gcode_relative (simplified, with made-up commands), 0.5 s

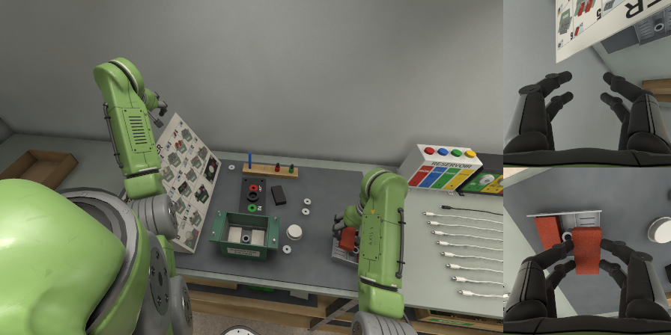R 522 -92 893, 1 0 -100, -10 100 0, 36, tips 18 -26 146, 18 26 146, -18 26 146, -18 -26 146. L 496 615 1136, 46 45 -77, -88 36 -31, 46, tips 18 31 147, 18 -31 147, -18 -31 147, -18 31 147. Base. Camera 102 38 1556, 60 31 -74, 46 -89 0

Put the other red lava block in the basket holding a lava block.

T1 G91 G1 X-10.3 Y1.2 Z-1.8 A-0.4 B0.1 C1.3 S21.2
T2 G91 G1 X0.6 Y0.0 Z-0.3 A0.0 B0.0 C0.0 S46.1
